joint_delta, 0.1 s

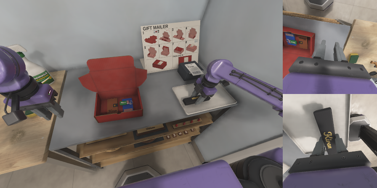R joints 87 88 92 114 -52 -105 -32, 424 -392 40, 0 10 -99, -100 -3 0, 35. L joints 156 62 47 125 -23 -109 87, 378 240 197, 0 0 -100, 0 100 0, 29. Torso joints 678. Base. Head -12 51. Camera 125 -17 548, 61 -13 -78, -21 -98 0

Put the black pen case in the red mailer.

R550494529493586398559492 B500500500 E501500
